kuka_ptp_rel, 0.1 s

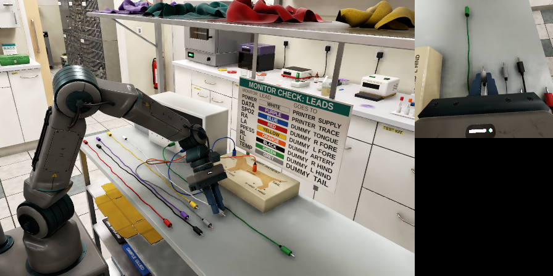R joints 57 19 46 115 -59 59 112, 467 -260 886, 1 -57 -82, -100 -1 0, 12. Torso joints 350. Base. Camera -20 -827 1437, 56 72 -40, 79 -61 1

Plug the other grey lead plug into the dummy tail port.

PTP_REL {A1 -0.13, A2 0.10, A3 -0.14, A4 0.26, A5 -0.26, A6 -0.19, A7 0.38}
GRIP(0.3)
